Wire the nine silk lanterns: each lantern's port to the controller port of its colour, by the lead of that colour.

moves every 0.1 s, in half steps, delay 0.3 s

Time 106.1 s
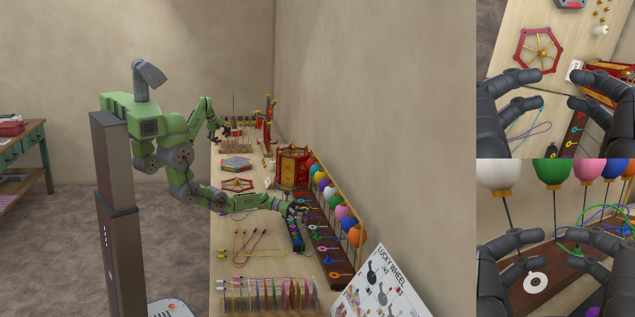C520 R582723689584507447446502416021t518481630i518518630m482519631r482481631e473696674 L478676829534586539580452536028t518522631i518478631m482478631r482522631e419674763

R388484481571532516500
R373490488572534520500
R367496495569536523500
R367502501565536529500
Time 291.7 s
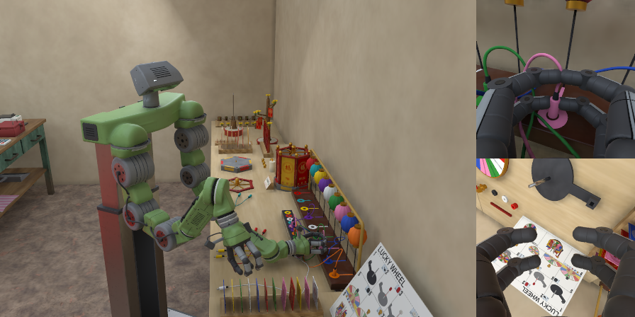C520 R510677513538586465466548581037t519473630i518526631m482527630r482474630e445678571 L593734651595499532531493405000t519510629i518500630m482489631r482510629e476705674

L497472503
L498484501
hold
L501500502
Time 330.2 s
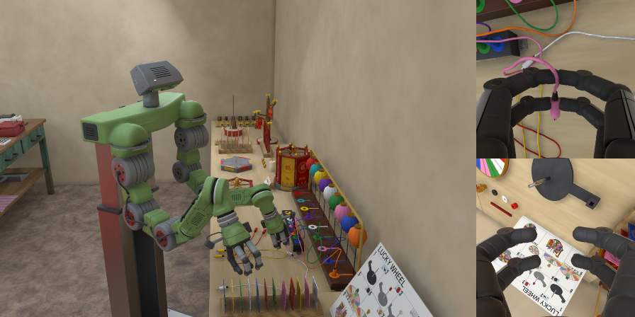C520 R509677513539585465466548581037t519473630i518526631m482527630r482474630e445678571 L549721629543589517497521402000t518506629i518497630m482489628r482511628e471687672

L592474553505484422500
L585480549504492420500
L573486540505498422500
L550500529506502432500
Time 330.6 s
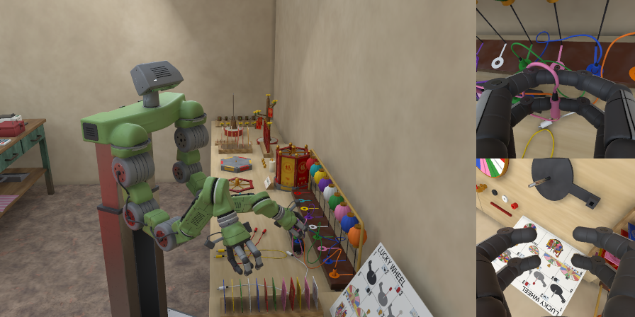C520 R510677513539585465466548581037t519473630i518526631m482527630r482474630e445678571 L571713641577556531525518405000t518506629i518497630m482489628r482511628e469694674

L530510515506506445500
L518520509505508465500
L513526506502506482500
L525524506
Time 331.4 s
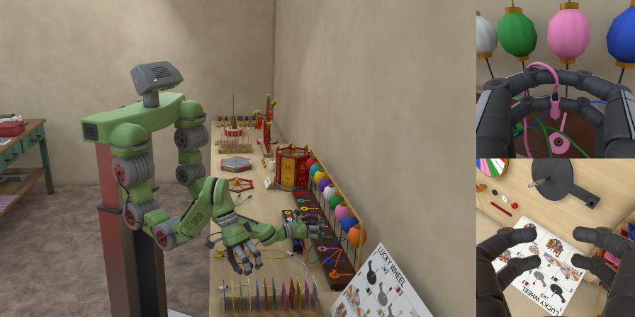C520 R509676513539585465466548581037t519473630i518526631m482527630r482474630e445678571 L591714650595498532532504405000t518506629i518497630m482489628r482511628e470706678

L511540502
L504540501
L501538502
L497532503
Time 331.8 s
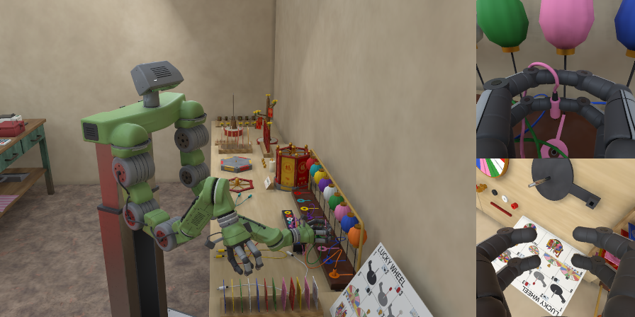C520 R510677513539585465466548581037t519473630i518526631m482527630r482474630e445678571 L597720651595498532532505405000t518506629i518497630m482489628r482511628e476705675

L496524501
L496512501
L498504501
hold
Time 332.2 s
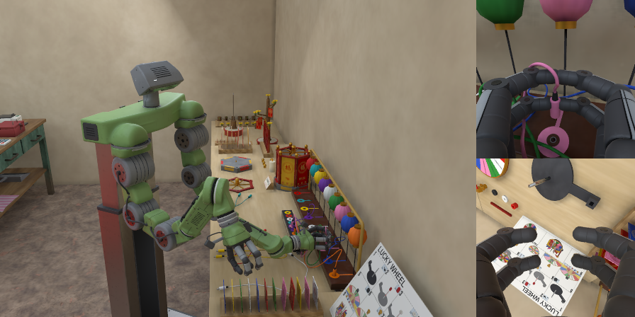C520 R510677513539585465466548581037t519473630i518526631m482527630r482474630e445678571 L597727651595498532532505405000t518506629i518497630m482489628r482511628e478705674

hold
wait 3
L499498503499500498500
hold
hold
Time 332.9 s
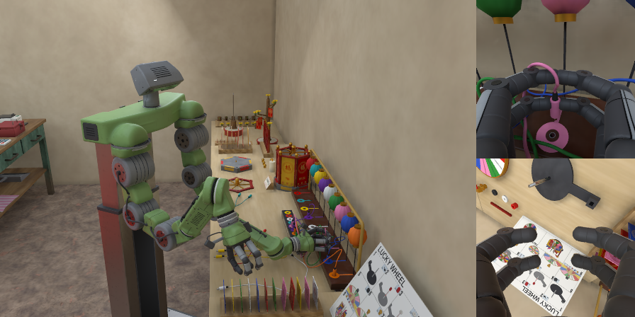C520 R510677513539585465466548581037t519473630i518526631m482527630r482474630e445678571 L597729651595498532532505405000t518506629i518497630m482489628r482511628e478705673

hold
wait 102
L488500502
L479500501
L477500500
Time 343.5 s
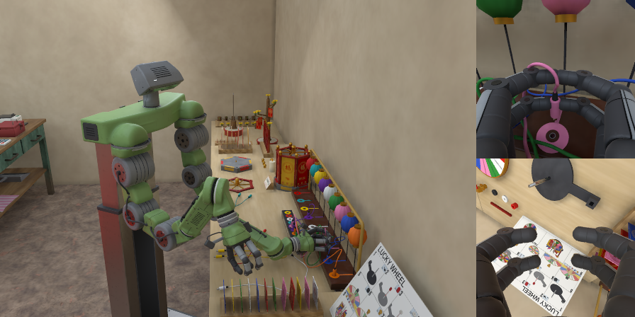C520 R510677513539585465466548581037t519473630i518526631m482527630r482474630e445678571 L597729651595497532532504405000t518506629i518497630m482489628r482511628e478705673

L483498500
L490500501
hold
hold
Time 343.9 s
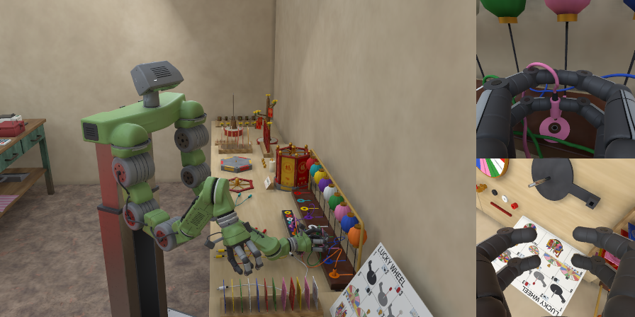C520 R510677513539586465466548581037t519473630i518526631m482527630r482474630e445678571 L595730651595498531532504405000t518506629i518497630m482489628r482511628e476706674

hold
hold
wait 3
L498502501
L498506501
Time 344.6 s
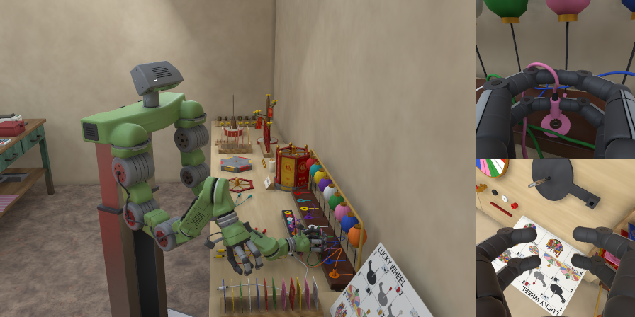C520 R510677513539585465466548581037t519473630i518526631m482527630r482474630e445678571 L593730650595497532532504405000t518506629i518497630m482489628r482511628e475707675

L499510503
L501512502
L499512503498500501500
L499514503
L499520503
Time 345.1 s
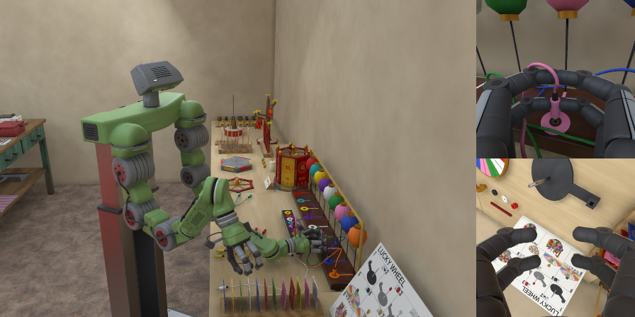C520 R510677513539585465466548581037t519473630i518526631m482527630r482474630e445678571 L593731650595497532532504405000t518506629i518497630m482489628r482511628e475707675

L499526503
L499522503
hold
hold
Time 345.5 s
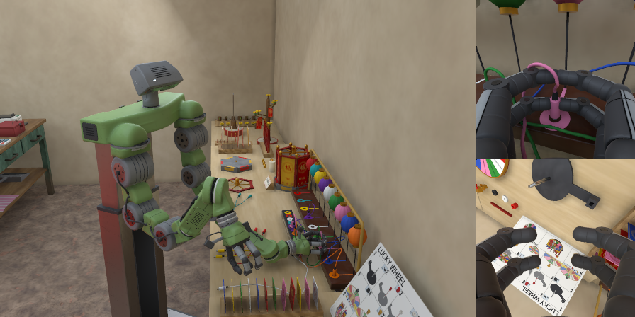C520 R509676513539585465466548581037t519473630i518526631m482527630r482474630e445678571 L593733650595498532532504405000t518506629i518497630m482489628r482510628e476706674

L499512504
L499506504
L499502503
L499498503
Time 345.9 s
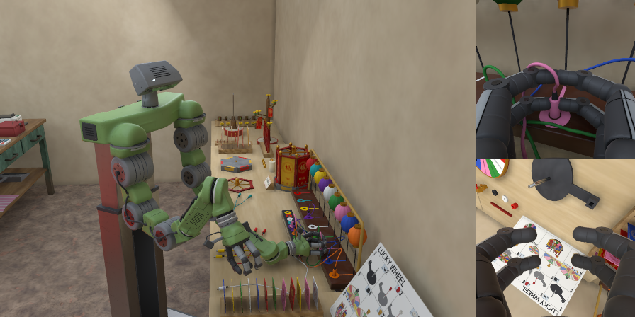C520 R509676513539585465466548581037t519473630i518526631m482527630r482474630e445678571 L593734650595498532532503405000t518506629i518497629m482489628r482510628e477706673

L499496503
hold
L499500503
L499504503
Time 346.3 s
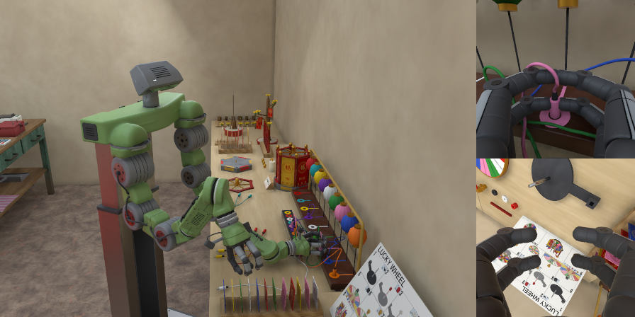C520 R510677513539586465466548581037t519473630i518526631m482527630r482474630e445678571 L593734650595498532532504405000t518506629i518497630m482489628r482510628e476706674

hold
hold
hold
hold
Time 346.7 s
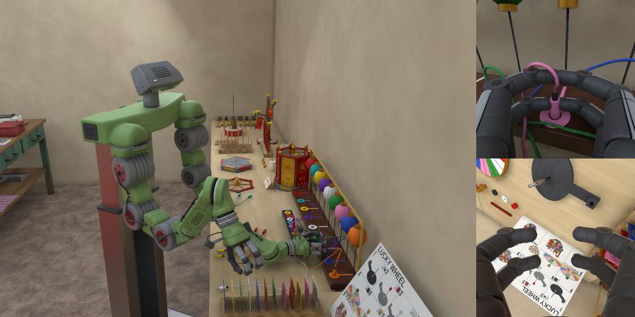C520 R510677513539585465466548581037t519473630i518526631m482527630r482474630e445678571 L593734650595498532532504405000t518506629i518497630m482489628r482510628e476707674

L501500502
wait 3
Lt501480483i500529472m500530476r500470477
Lt501489491i500517485m500520487r500481488
Lt500505499i500496497m500503498r500498499
Lt500512501i500485501m500493502r500508502
Lt500511502i500483502m500492502r500509502
Li500485503m500492502r500509503
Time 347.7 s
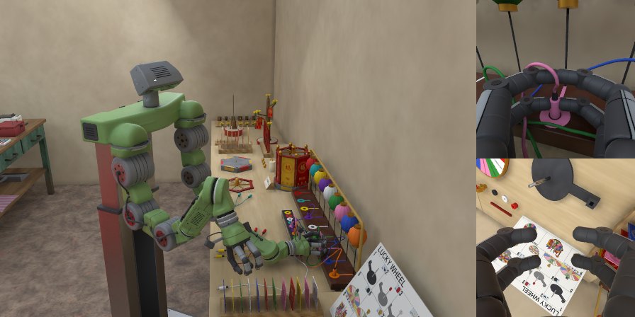C520 R509676513539585465466548581037t519473630i518526631m482527630r482474630e445678571 L593734650595498532532504405000t519506629i518497629m482489629r482510628e476706674

L499498503i500495501r500504501
Lm500496501r500501500
L492498501i500502500r500499500
L480498496m500499500r500499500
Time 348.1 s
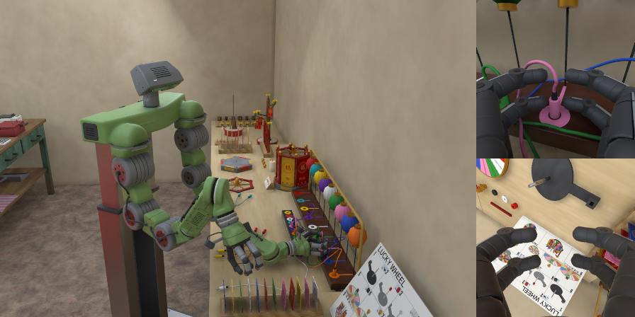C520 R510677513539586465466548581037t519473630i518526631m482527630r482474630e445678571 L593734650595498532532504405020t519518631i518481630m482482631r482519630e476706674

L465498491
L451494487m500501500
L444486485m500502500
L442476484
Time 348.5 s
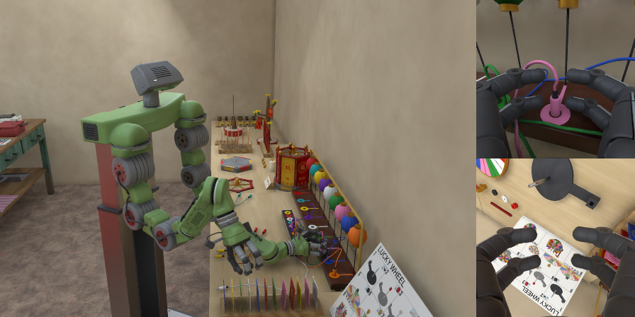C520 R510677513539585465466548581037t519473630i518526631m482527630r482474630e445678571 L592734650595498532532504405021t519518631i518481631m482478631r482519631e475707674

L449466486m500502500
L458458489
L472460493
L486476496
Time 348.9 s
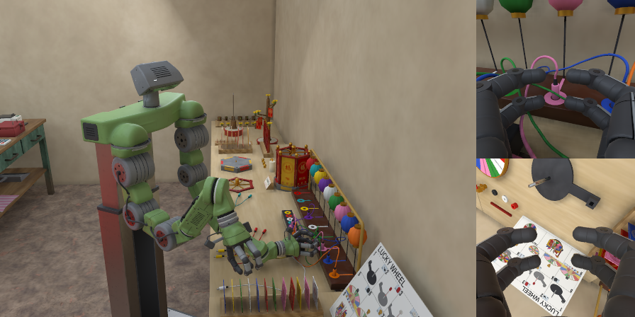C520 R510677513539586465466548581037t519473630i518526631m482527630r482474630e445678571 L582732647595498531531504405020t519518631i518482631m482480631r482519631e467709677

hold
hold
hold
L499498503
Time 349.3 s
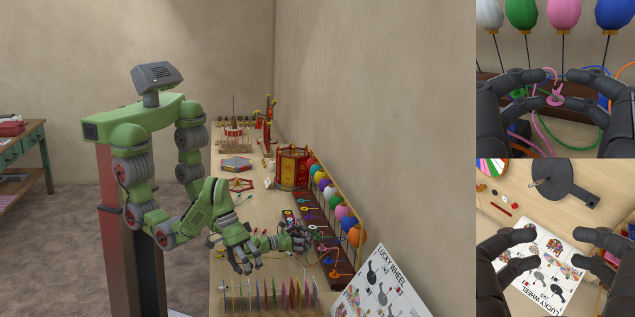C520 R509676513539585465466548581037t519473630i518526631m482527630r482474630e445678571 L574724644595498531531504405020t519518631i518482631m482481631r482519631e463709680

hold
L499496503
hold
hold
hold
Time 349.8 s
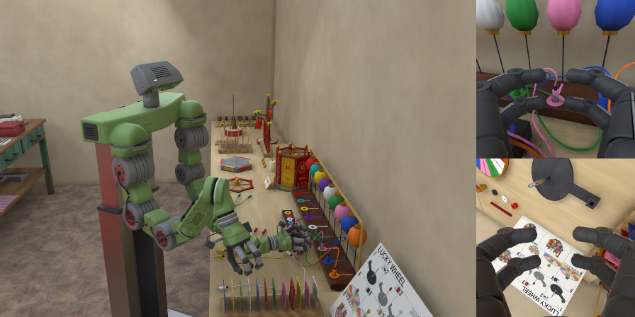C520 R510677513539585465466548581037t519473630i518526631m482527630r482474630e445678571 L574724644595498532532504405020t519518631i518482631m482481631r482519631e463709680

R496508512504508499500 L499486509492496503500
R495518523511516494500 L499474515484490503500
R500522525520532491500 L500468525468484505500
R506520523528548488500 L500470532454478507500
R512520523535560486500 L500468536443472511500
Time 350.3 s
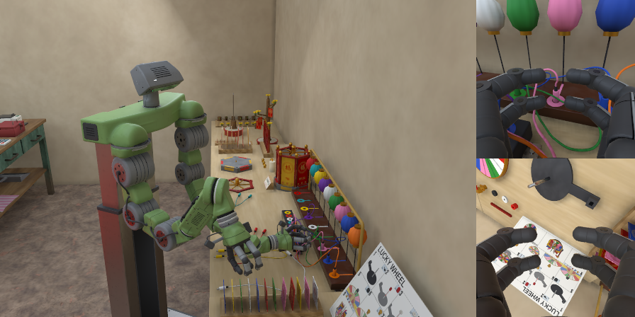C520 R509677514538586465468547582037t519473630i518526631m482527630r482474630e445678571 L574723645595499533533502405020t519518631i518482631m482481631r482519631e463708680

R513524525539570484500e508492506 L496468537434466512500e510490492
R512524530537574485500 L491468537432462513500e526478483
R508524535536576488500e499486515 L489470536434458512500e521484487
R505524539536576488500 L483472531437456513500
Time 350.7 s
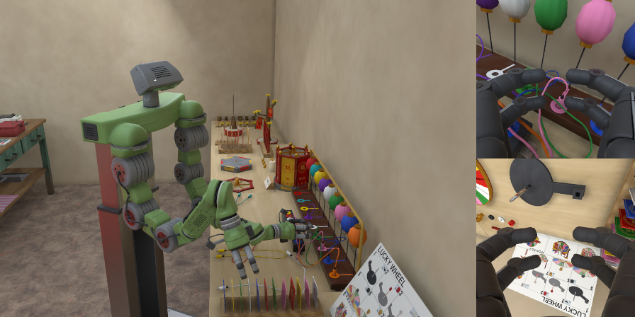C520 R510682519535589471501531595037t519473630i518526631m482527630r482474630e446680572 L574717651588516544547476415020t519518631i518482631m482481631r482519631e465706679

R501528546535578490500 L482474527437454513500
R497528552533580493500 L481472519439452514500
R490530556532580495500 L478474516440450516500
R481532562530580496500 L478474510441450518500
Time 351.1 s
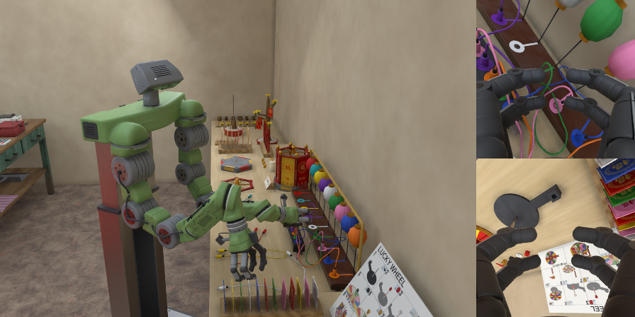C520 R512688526529593478554503584037t519473630i518526631m482527630r482474630e446678575 L571712659571547552570447452020t519518631i518482631m482481631r482519631e470702675

R473534569529580498500 L479476505441452518500
R464538574528582501500 L478478499441452520500
R458540576524582502500 L481480494441456520500
R453546578522582503500 L487482486442460522500
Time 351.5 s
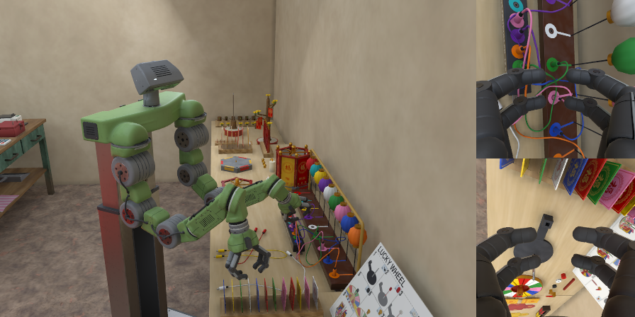C520 R510695537522596485591485537037t519473630i518526631m482527630r482474630e444681581 L566707661547576545583445505020t519518631i518482631m482481631r482519631e480695672

R451546572519576506500 L490488482444466521500
R467528545512548504500 L492498484455478517500
R488510515505518502500 L495506487466488512500
L499506490481494506500
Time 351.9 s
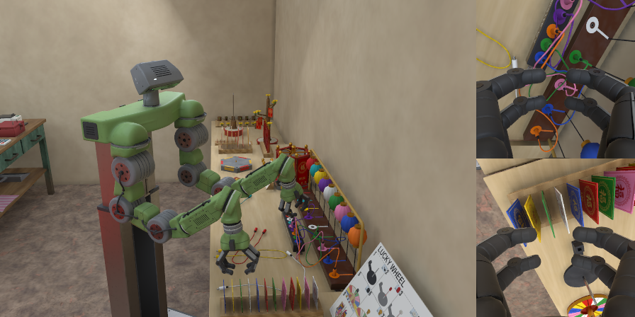C520 R503703551515599491597484483037t519473630i518526631m482527630r482474630e434681590 L562704659527594523581465547020t519518631i518482631m482481631r482519631e487683676

hold
hold
hold
hold
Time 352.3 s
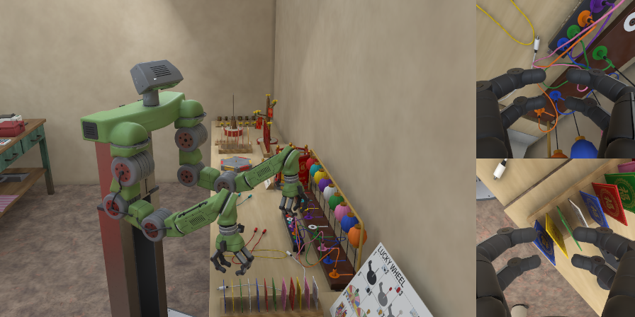C520 R497708559510599495588489454037t519473630i518526631m482527630r482474630e430682593 L561704655514599496575492566020t519518631i518482631m482481631r482519631e489680680

hold
R498498501
L498502501
L497500499
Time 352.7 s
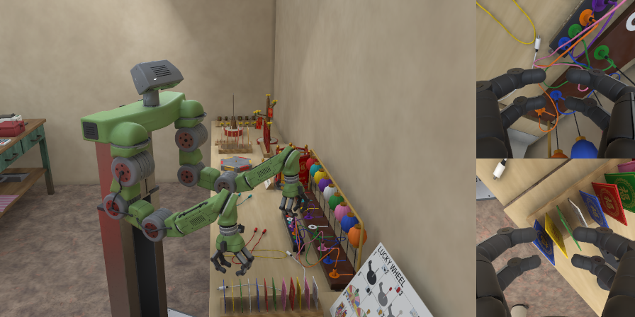C520 R497708559510599495588489455037t519473630i518526631m482527630r482474630e430682593 L561704655514599496575492566020t519518631i518482631m482481631r482519631e489680680

hold
L498498501
hold
B500504500
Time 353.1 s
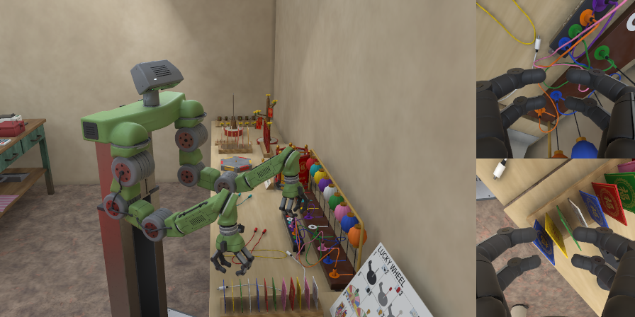C520 R497708559510599495588489455037t519473630i518526631m482527630r482474630e430682593 L561704655514599496575492566020t519518631i518482631m482481631r482519631e489681680

B499516499
B498531498
B497542498
B497544499
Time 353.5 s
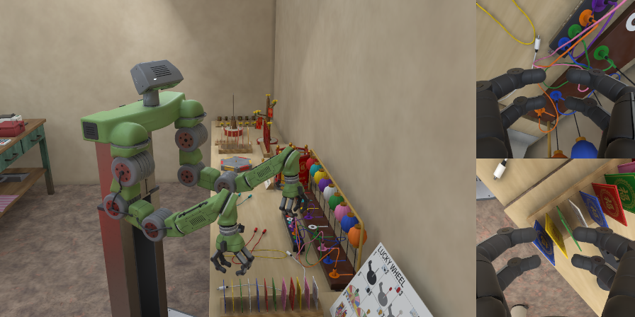C520 R497708560510599495588489455037t519473630i518526631m482527630r482474630e430682593 L561704655514599496575492566020t519518631i518482631m482481631r482519631e489681680

B497536499
B499521499
hold
hold
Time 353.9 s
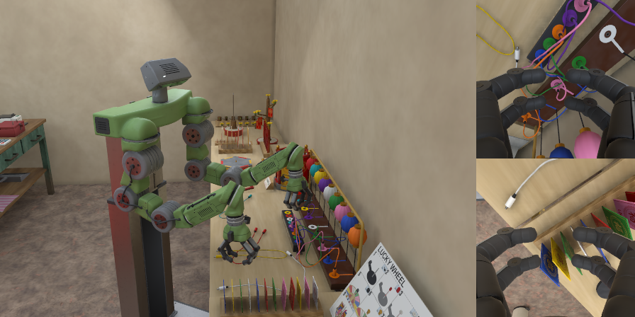C520 R504708577510599494588489454037t519473630i518526631m482527630r482474630e435682608 L568705672514599495575493566020t519518631i518482631m482481631r482519631e495681694

hold
hold
hold
hold
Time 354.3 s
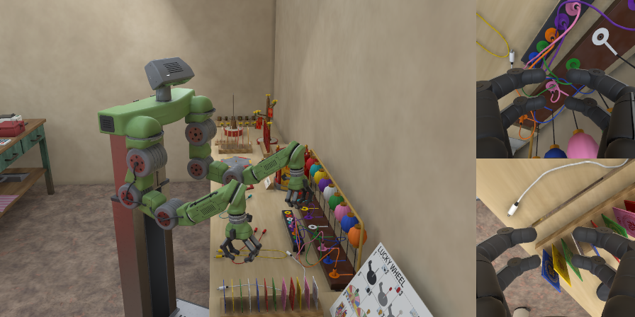C520 R504709577510599495588489454037t519473630i518526631m482527630r482474630e437682613 L568704672514599496575492565020t519518631i518482631m482481631r482519631e497680699

hold
hold
hold
hold
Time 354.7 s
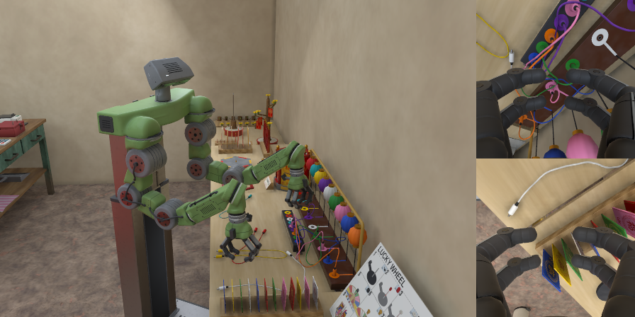C520 R504708579510599495588489454037t519473630i518526631m482527630r482474630e437682613 L569705674514599495575493566020t519518631i518482631m482481631r482519631e497681699

R492514507501510502500
R485530518501520502500
R474544528503534503500e476526517
R466556535506548504500e465522522
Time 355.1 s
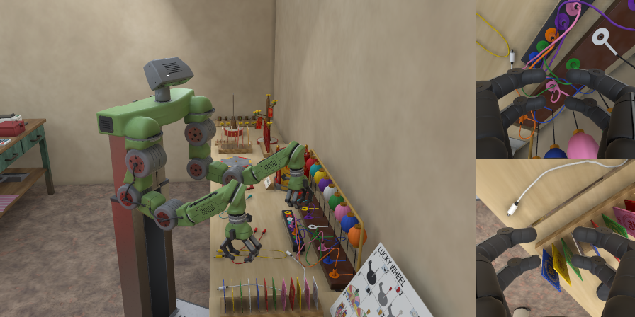C520 R504708578510599495588489453037t519473630i518526631m482527630r482474630e437682613 L569705673514599496575492565020t519518631i518482631m482481631r482519631e497681699

R458572544508558506500e456524526
R456586551509562508500
R464584542508552506500
R476576529506538504500e475540513
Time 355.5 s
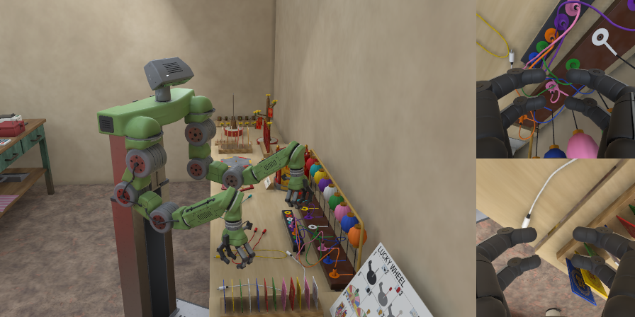C520 R498719584505600496571493430037t519473630i518526631m482527630r482474630e432687616 L569705673514599496575492565020t519518631i518482631m482481631r482519631e497681699

R488560515503520503500
R494542506
R498520501
R498506501
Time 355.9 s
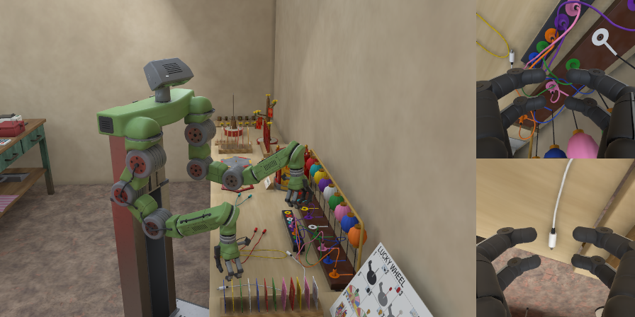C520 R491737592500600500544500410037t519473630i518526631m482527630r482474630e423696620 L569705673514599496575492565020t519518631i518482631m482481631r482519631e497681699

hold
hold
R500516500500510500500
R500534500500518500500
R500538500500514500500
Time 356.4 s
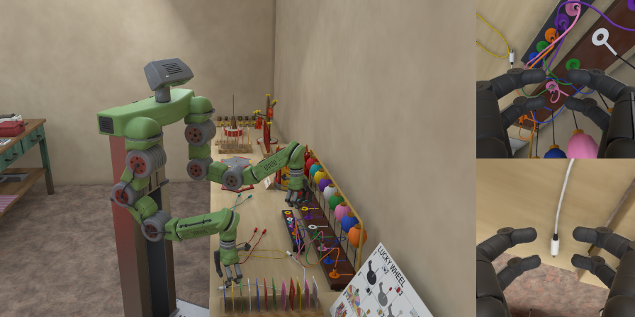C520 R491741593500600500543500410037t519473630i518526631m482527630r482474630e422699621 L569705673514599496575492565020t519518631i518482631m482481631r482519631e497681699

R498534501
R498526501
R498518501
hold
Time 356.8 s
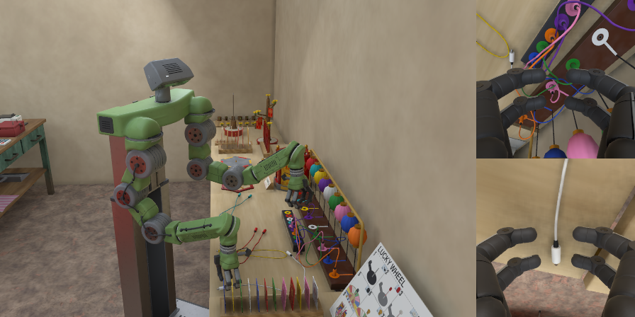C520 R491747593499600500535500406037t519473630i518526631m482527630r482474630e422702621 L569705673514599496575492565020t519518631i518482631m482481631r482519631e497681699

R498502501
hold
hold
R498500501t500501500i500497500m500497500r500503500
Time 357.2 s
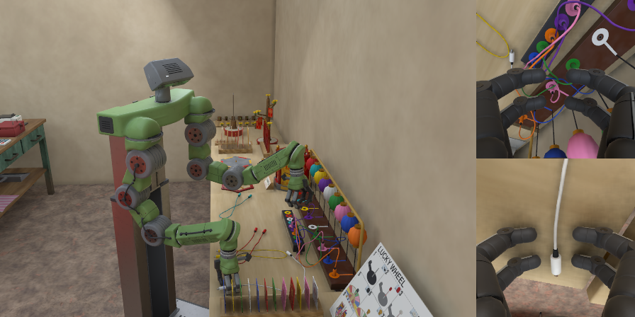C520 R491751593500600500535500406037t519473630i518526630m482526630r482474630e422704621 L569705673514599496575492565020t519518631i518482631m482481631r482519631e497681699

Rt500503500i500495500m500495500r500505500
Rt500504500
Rt500504500i500495500m500495500r500505500
Rt500503500i500495500m500495500r500505500
Rt500503500m500495500r500505500
Rt500503500i500495500m500495500r500505500
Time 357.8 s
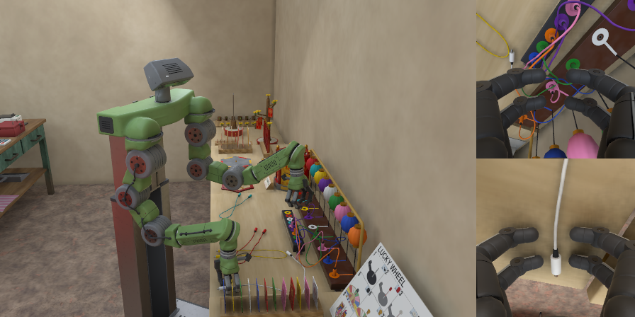C520 R491751593500600500535500406032t519475630i518523630m482523630r482477630e422704621 L569705673514599496575492565020t519518631i518482631m482481631r482519631e497681699

Rt500504500i500496500m500495500r500505500
Rt500504500i500496500m500495500r500505500
Rt500504500i500495500m500495500r500505500
Rt500504500m500495500r500505500
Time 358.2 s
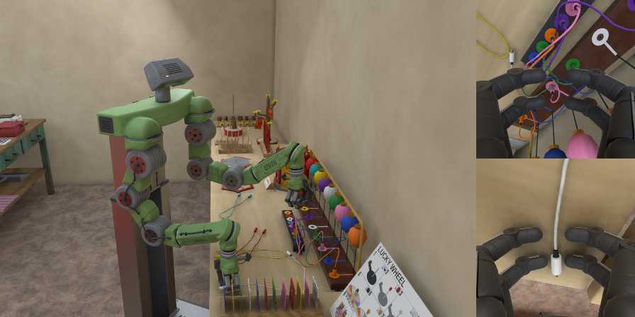C520 R491751593500600500535500406023t519479630i518518630m482518630r482483630e422704621 L569705673514599496575492565020t519518631i518482631m482481631r482519631e497681699

Rt500504500i500495500m500501500r500499500
Rt500504500i500495500
Rt500504500i500495500e500512500
Rt500504500i500495500
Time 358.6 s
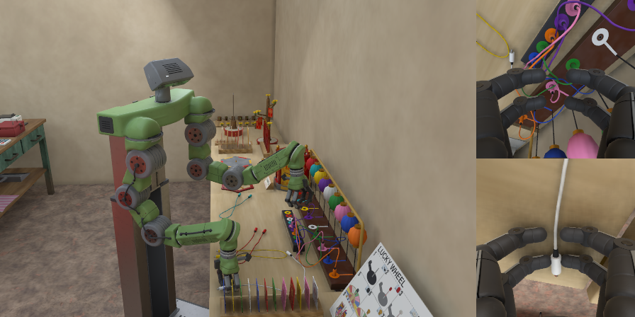C520 R491751593500600500535500406013t519484630i518512630m482513631r482487631e422704621 L569705673514599496575492565020t519518631i518482631m482481631r482519631e497681699

Rt500504500i500495500
Rt500504500i500495500
Rt500504500i500495500
Rt500505499
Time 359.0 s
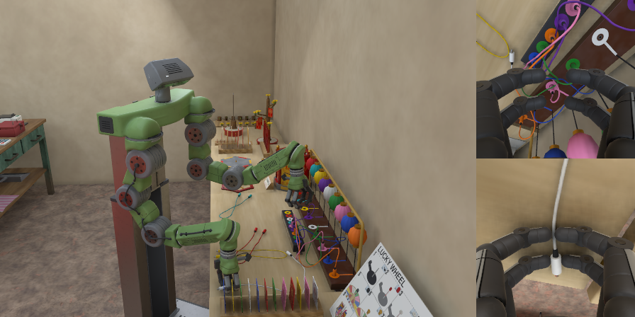C520 R491751593500600500535500406001t519489630i518506630m482514630r482486631e422705621 L569705673514599496575492565020t519518631i518482631m482481631r482519631e497681699

Rt500505496i500492494m500492496r500508496
Rt499514489i500478482m500478486r500522486
Rt499522481i500469469m500469475r500531475
Rt500523479i500467466m500469473r500532472
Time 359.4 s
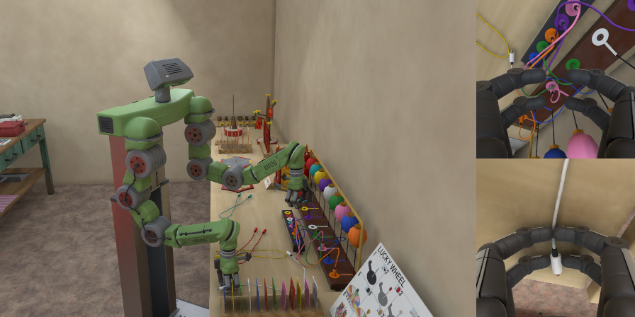C520 R491751593500600500535500406000t519491632i518505632m482514630r482486631e422705621 L568705673514599496575492565020t519518631i518482631m482481631r482519631e497681699

Rt500523481i500467467r500531474
Rm500469474
Ri500468468
hold
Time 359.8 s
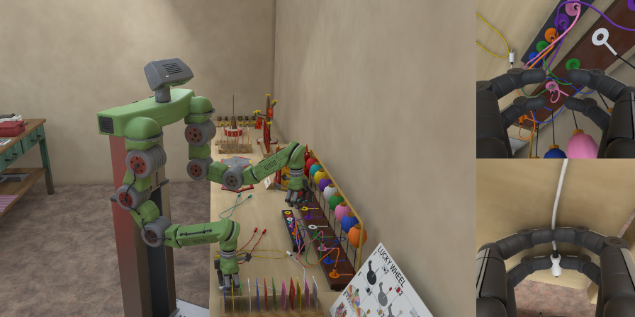C520 R491751593500600500535500406000t518492630i518504630m482511629r482489629e422705621 L569705673514599496575492565020t519518631i518482631m482481631r482519631e497681699

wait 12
R498494501t501522481
R498486501
R498474501
R498462501
R498450501
